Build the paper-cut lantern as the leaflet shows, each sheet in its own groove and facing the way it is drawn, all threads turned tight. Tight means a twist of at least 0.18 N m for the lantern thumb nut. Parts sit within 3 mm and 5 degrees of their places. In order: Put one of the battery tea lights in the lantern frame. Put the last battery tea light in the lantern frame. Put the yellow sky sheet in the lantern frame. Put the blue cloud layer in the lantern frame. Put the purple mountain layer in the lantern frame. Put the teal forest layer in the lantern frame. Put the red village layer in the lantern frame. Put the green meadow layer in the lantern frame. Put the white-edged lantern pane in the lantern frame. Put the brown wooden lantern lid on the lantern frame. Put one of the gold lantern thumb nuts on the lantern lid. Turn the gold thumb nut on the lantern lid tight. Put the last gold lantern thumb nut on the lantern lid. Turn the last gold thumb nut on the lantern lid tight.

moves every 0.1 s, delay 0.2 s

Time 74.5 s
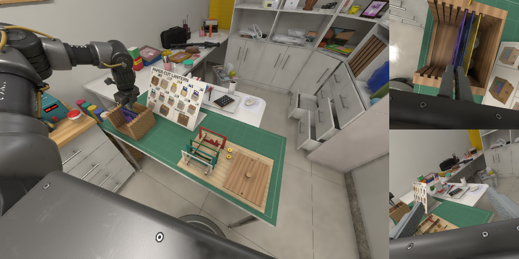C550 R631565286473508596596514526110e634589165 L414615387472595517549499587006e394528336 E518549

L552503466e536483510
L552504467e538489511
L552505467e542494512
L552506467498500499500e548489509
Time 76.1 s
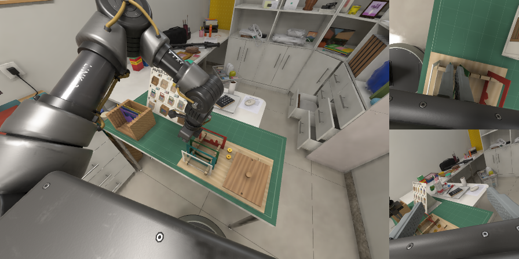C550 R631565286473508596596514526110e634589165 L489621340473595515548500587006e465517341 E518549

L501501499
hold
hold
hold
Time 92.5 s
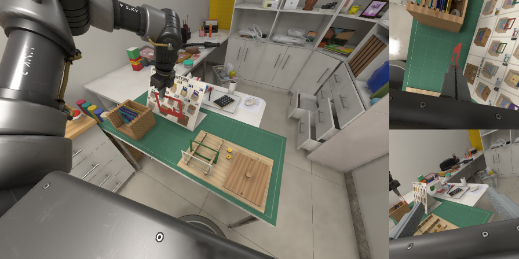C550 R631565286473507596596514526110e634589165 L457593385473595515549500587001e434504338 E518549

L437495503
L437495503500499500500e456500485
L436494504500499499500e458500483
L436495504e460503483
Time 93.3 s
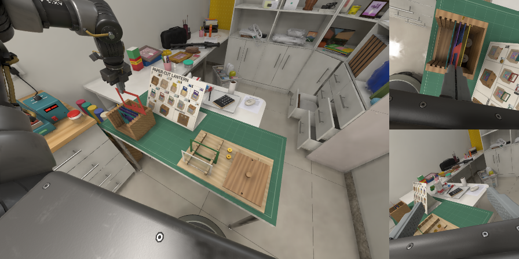C550 R631565286473507596596514526110e634589165 L412590388476596514548499588001e399505328 E518549

L461522511e485521501
L479518508
hold
L500500501501500500500
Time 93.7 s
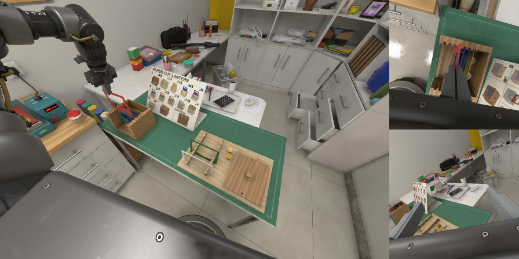C550 R631565286473507596596514526110e634589165 L391595391476596513548500588001e389513326 E518549

hold
hold
L501506500
L502511501501500499500e495510501
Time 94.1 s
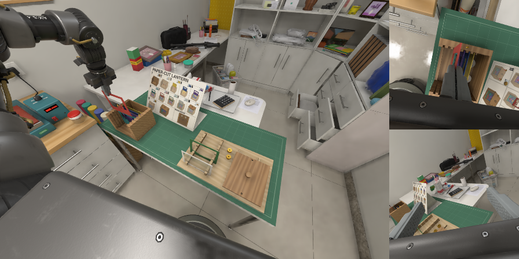C550 R631565286473507596596514526110e634589165 L390596392476596514548500588001e388515327 E518549

L502513500e493513501
L500510500e494512501
L498507501
L497506502
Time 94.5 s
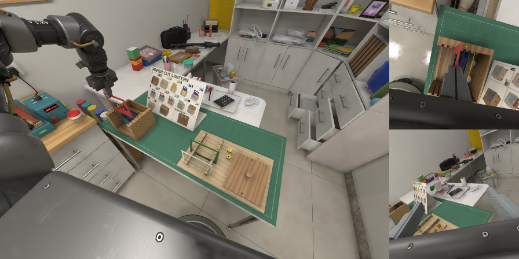C550 R631565286473508596596514526110e634589165 L390599392477596515548498588001e386517327 E518549

L499506501501500502500
L502508499502500503500
L504512498503500504500
L504519498502500503500
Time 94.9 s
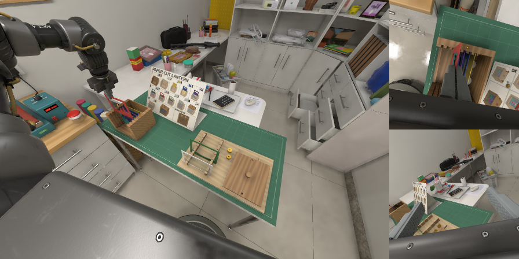C550 R631565286473507596596514526110e634589165 L390602392475596515548499588001e386519327 E518549

L503531498e497520506
L502542499e495531508
L501549500e494538508
L500549500e495538507
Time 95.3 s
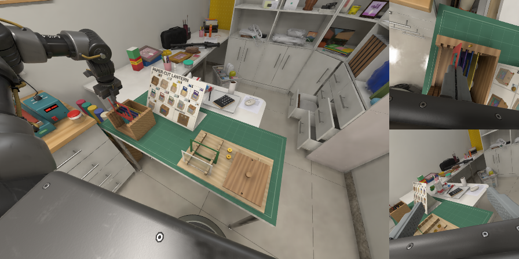C550 R631565286473507596596514526110e634589165 L391610392472594517548499587001e386523329 E518549

L500540500e497530505
L500528500
L500517500
L501510500501500500500
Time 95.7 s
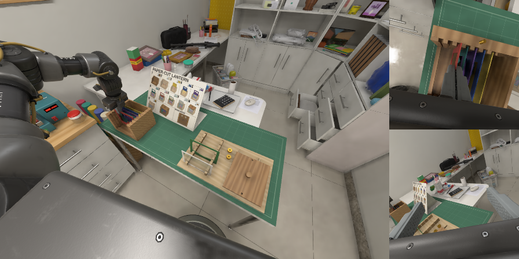C550 R631565286473508596596514526110e634589165 L391627391472594517548499588001e385536332 E518549

hold
hold
hold
L500500500
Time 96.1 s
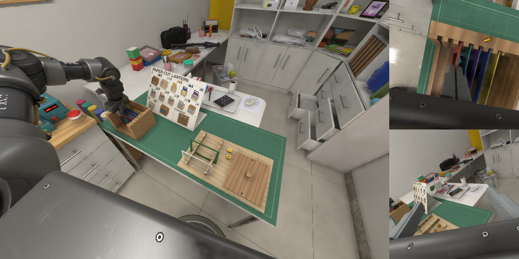C550 R631565286473508596596514526110e634589165 L391631392472594517548498587001e384539332 E518549

hold
L500500500500500500510
L500500500500500500507
hold
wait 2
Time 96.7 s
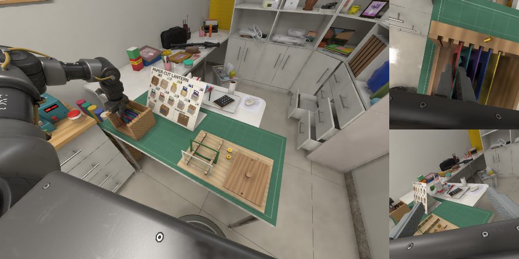C550 R631565286473507596596514526110e634589165 L391631391472594517549498587011e384539332 E518549

hold
L500500500
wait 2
L500482500
L502465499
L517460492
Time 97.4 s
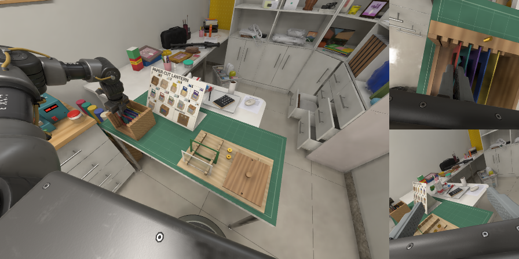C550 R631565286473507596596514526110e634589165 L391631392472594517549498587006e384539332 E518549

L533469484
L548480478e514484506
L553488477499500500500e520481509
L555493475e527479512
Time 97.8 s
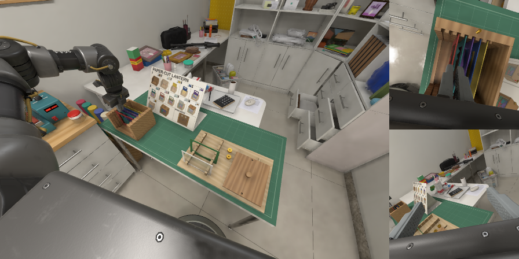C550 R631565286473507596596514526110e634589165 L399617388472594518549498587006e384533331 E518549

L556496474e532477513
L557499473e539479515
L557501473e540484515
L557503474e544485515
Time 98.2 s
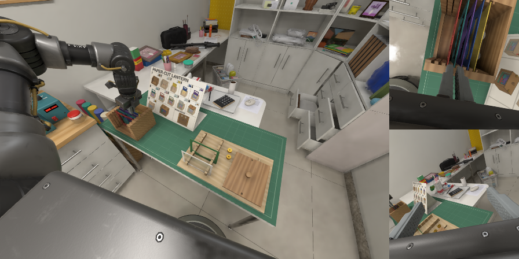C550 R631565286473507596596514526110e634589165 L419615379472594518549498587006e393526335 E518549

L556504475499500499500e548487514
L556505475e550488513
L556505474e550494512
L555505474e550498510
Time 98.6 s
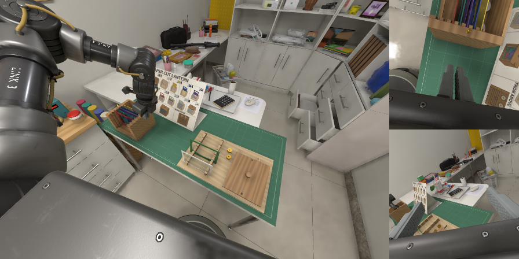C550 R631565286473508596596514526110e634589165 L440616370472594518549498587006e409520340 E518549

L556505474498500499500e553499508
L556505474e558492503
L557504474e559493500
L555504474e558497497
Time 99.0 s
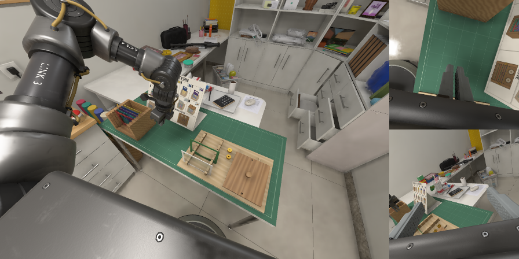C550 R631565286473508596596514526110e634589165 L461618360473595517549499587006e428518344 E518549

L556504475e556503496
L554506475e554507495
L555508476e554509493
L555511475e555512490
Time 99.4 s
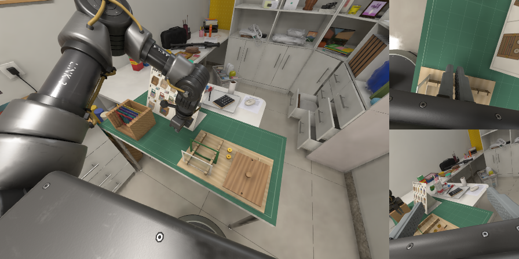C550 R631565286473508596596515526110e634589165 L482619351473595516549499587006e450516344 E518549

L551513477e550513489
L534510484
L515505493
hold
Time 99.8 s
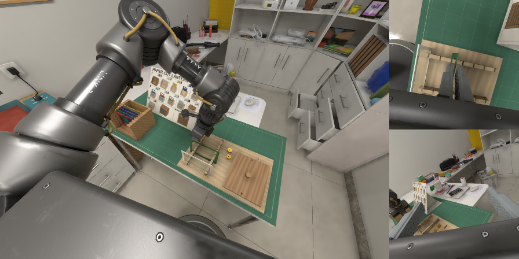C550 R631565286473507596596514526110e634589165 L502624341473595516549499587006e471521340 E518549

hold
hold
hold
L500509501499501500512
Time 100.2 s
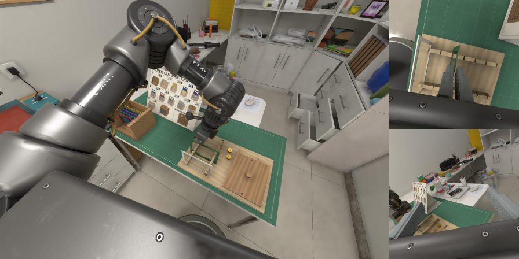C550 R631565286473508596596514526110e634589165 L504624341473595516548499587006e475522339 E518549

L500519502
L499524501
L499521500
L499512498
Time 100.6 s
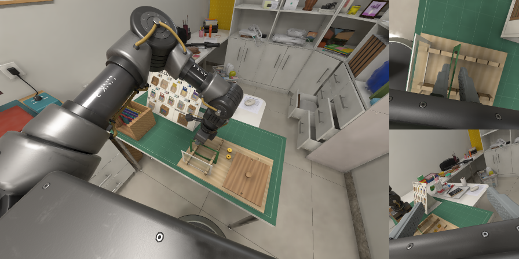C550 R631565286473507596596514526110e634589165 L504628341473595515549500587018e475525340 E518549

L500505498
hold
hold
hold
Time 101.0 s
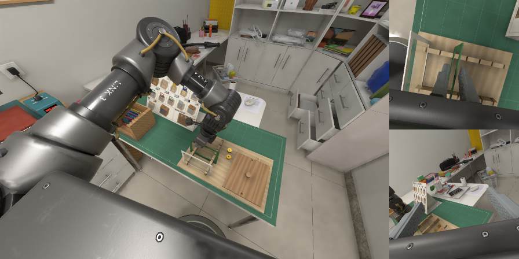C550 R631565286473507596596514526110e634589165 L504633341473595515549500587018e476529341 E518549

L500500500500500500482
hold
hold
hold
hold
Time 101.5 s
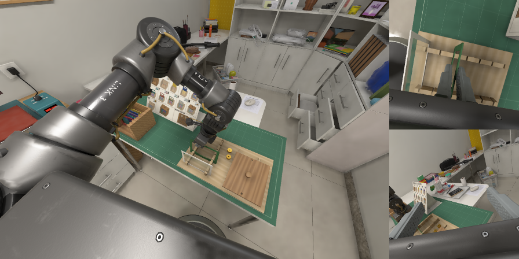C550 R631565286473507596596514526110e634589165 L504633341473595515549500587003e476529341 E518549

hold
L498488501
L497467502
L489451506e479458494
L477449512499500499500e470449491
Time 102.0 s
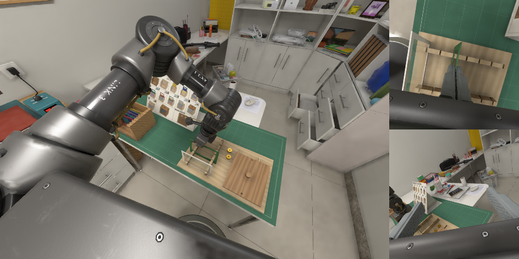C550 R631565286473508596596515526110e634589165 L503630341473595515549500587001e476528340 E518549

L465456518e460453493
L458463524e452464497
L454469525e449475499
L452472526499499500500e448479498
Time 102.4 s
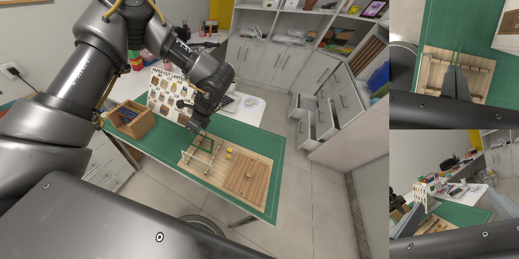C550 R631565286473507596596514526110e634589165 L495612346474595515549500587001e465511338 E518549

L452472526
L450474526500499499500
L449477524500500499500
L446481524
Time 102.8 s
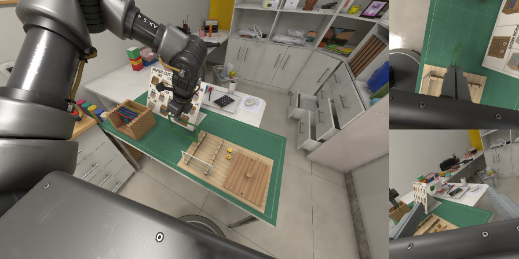C550 R631565286473507596596514526110e634589165 L477602355475596514549500587001e446503337 E518549

L445485523e451494490
L443489522500500500500e452497489
L443491520e453500488
L443493519500500499500e452508490
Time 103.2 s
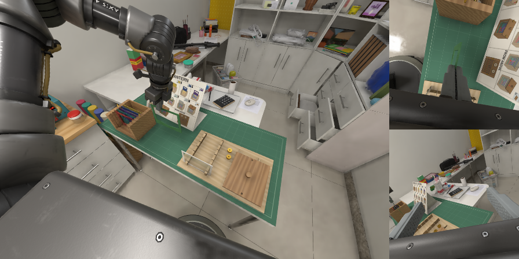C550 R631565286473507596596514526110e634589165 L457595364476596513549500587001e426500334 E518549

L442494520
L441495520
L441495520499499500500
L442494520
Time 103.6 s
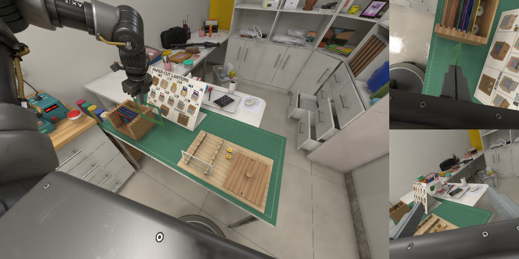C550 R631565286473507596596514526110e634589165 L436592372477596513549500587001e408501330 E518549

L443494520e472506487
L443495519500500500500
L443496519
L444500520500500499500
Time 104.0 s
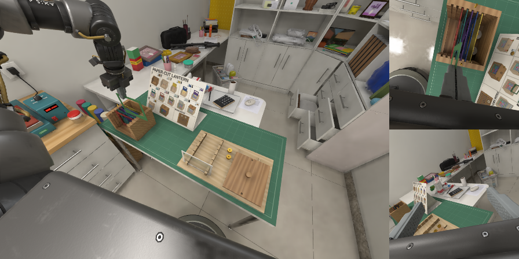C550 R631565286473507596596514526110e634589165 L414590379478597512548501588001e395505326 E518549

L450508520
L459519518
L473521513
L486513507
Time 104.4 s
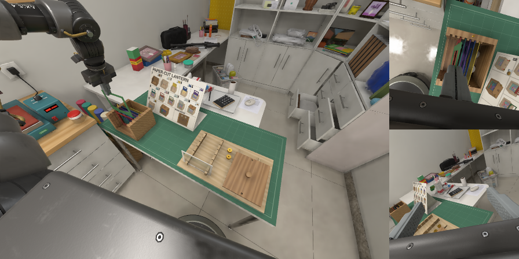C550 R631565286473507596596514526110e634589165 L394591386479597511548500588001e387510323 E518549

L497503503
hold
hold
hold
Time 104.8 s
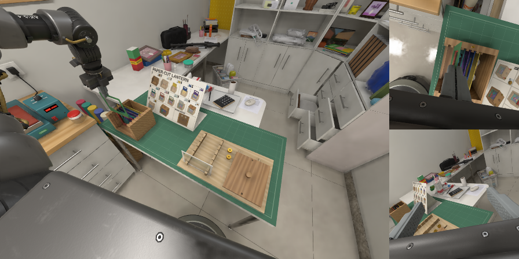C550 R631565286473508596596514526110e634589165 L388596389479597511548500588001e385514324 E518549

hold
hold
L500500500
hold
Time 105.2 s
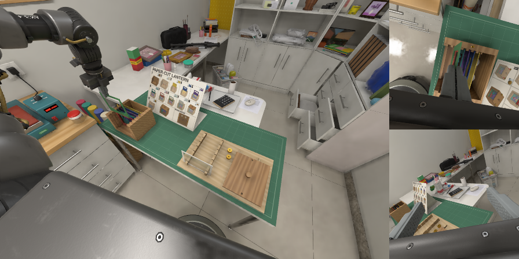C550 R631565286473508596596514526110e634589165 L388596389479597512548500588001e385514324 E518549

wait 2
L501506500501500500500
L501510499502500500500
L501513498e492511499
L500511499e493511500
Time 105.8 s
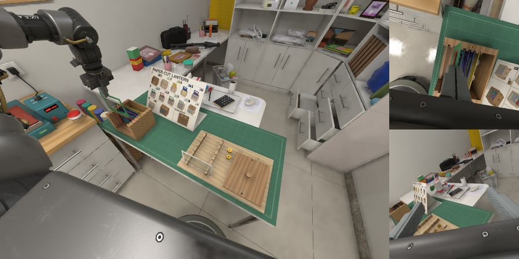C550 R631565286473507596596514526110e634589165 L388596389478597512548500588001e385515325 E518549

L498508501e495511501
L497506502e497509502
L499506501501500502500
L502507499502500504500
